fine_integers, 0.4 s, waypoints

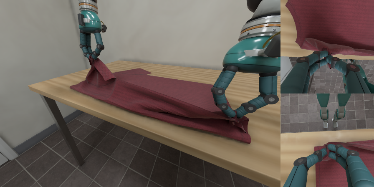R 439 -72 75, -33 0 -94, 0 100 0, 0, tips 0 -8 143, 12 9 144, -12 9 145. L 490 396 152, -15 -2 -99, 1 -100 1, 0, tips 0 5 141, 12 -6 144, -12 -6 144. Base. Head 26 29. Camera 187 40 217, 79 38 -48, 43 -90 0
43924,-7211,7530,22,-28062,28,17,0,-830,14255,1152,878,14448,-1151,916,14460,49042,39630,15224,31172,125,-2418,0,0,488,14129,1152,-590,14396,-1151,-586,14421,0,0,0,4498,4982

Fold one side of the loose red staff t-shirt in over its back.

45589,-7194,6403,23,-27238,63,0,0,1443,12915,1152,-1011,13537,-1152,-984,13540,52878,39620,11640,31146,136,-2930,0,0,-1452,12923,1151,1156,13480,-1152,1177,13500,22,-4,-2,4496,4981
